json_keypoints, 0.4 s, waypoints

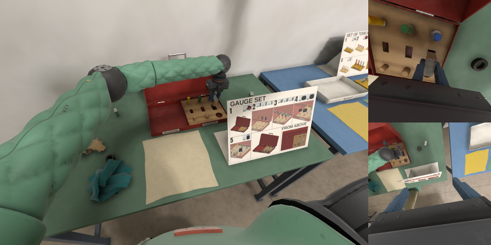R 625 -637 648, 0 0 -100, 0 -100 0, 110. L 753 -364 88, 0 0 -100, 0 -100 0, 24. Base. Head -14 49. Camera 140 -30 664, 63 -16 -76, -25 -97 0
{"right": {"points": [624.8, -637.3, 768.3, 624.6, -572.2, 648.3, 624.5, -702.2, 648.2]}, "left": {"points": [752.5, -363.5, 208.5, 752.9, -385.4, 88.5, 752.7, -341.6, 88.5]}, "base": [0.0, 0.0, 0.000], "head": [-0.249, 0.849]}

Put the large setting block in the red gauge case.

{"right": {"points": [624.8, -636.3, 768.6, 624.7, -571.3, 648.6, 624.6, -701.3, 648.6]}, "left": {"points": [752.4, -366.6, 191.1, 753.1, -385.8, 71.1, 752.9, -347.8, 71.0]}, "base": [0.0, -0.1, -0.001]}
